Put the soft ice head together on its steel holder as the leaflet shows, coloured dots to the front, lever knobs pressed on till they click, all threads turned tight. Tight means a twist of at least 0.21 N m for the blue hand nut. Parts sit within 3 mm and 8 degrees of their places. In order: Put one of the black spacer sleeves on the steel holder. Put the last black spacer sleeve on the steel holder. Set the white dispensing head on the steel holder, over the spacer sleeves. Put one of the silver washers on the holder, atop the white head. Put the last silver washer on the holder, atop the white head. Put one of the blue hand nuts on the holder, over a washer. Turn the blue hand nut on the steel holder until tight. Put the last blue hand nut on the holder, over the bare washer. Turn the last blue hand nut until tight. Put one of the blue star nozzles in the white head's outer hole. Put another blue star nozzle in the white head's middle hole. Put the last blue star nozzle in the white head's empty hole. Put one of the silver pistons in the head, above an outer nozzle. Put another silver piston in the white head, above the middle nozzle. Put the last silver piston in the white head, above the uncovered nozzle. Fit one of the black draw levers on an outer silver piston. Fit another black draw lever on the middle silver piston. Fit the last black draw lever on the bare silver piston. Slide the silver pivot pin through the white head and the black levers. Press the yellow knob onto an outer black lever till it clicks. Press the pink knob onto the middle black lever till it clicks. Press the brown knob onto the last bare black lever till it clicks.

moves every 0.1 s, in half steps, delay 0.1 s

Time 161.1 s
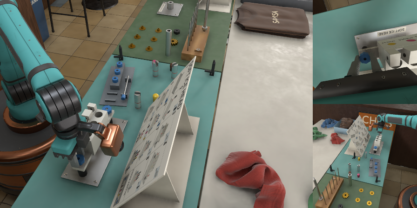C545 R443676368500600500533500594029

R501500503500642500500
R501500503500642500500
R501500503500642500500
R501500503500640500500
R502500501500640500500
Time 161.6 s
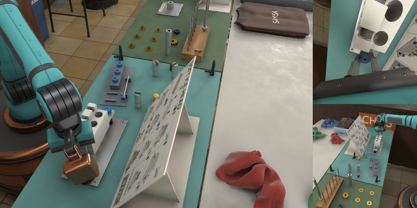C545 R443676369500600500598500520029

R500500500500640500500
R500500500500640500500
R500500500500642500500
R500500500500642500500
R500500500500638500500
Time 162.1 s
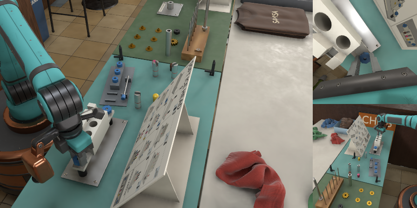C545 R444676369500600500567500426029

R498500499500618500500
R497500501500588500510
R497500501500534500500
R497500501500480500503
R499498502500424500500
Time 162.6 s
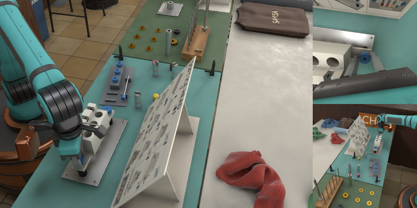C545 R444676368500600500509500400037

R499498502500388500500
R499498502500368500500
R498498504500362500500
R498498504500362500500
R498498504498360499500
